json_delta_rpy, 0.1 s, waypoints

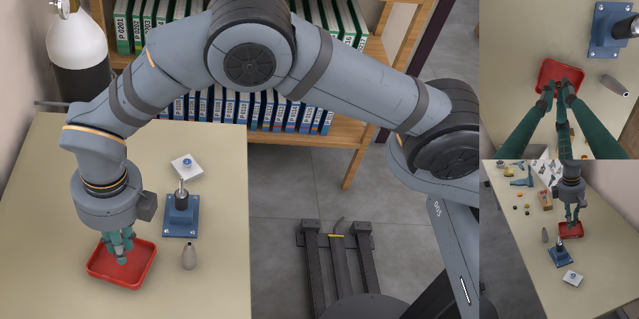R 650 -36 47, 0 0 -100, -72 -70 0, 17. Camera 511 371 781, -7 -65 -76, -100 0 10

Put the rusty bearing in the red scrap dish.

{"arm": {"position": {"x": -0.4, "y": -0.1, "z": -0.4}, "rotation": {"roll": 0.3, "pitch": 0.0, "yaw": 0.2}, "grip": 0.00}}
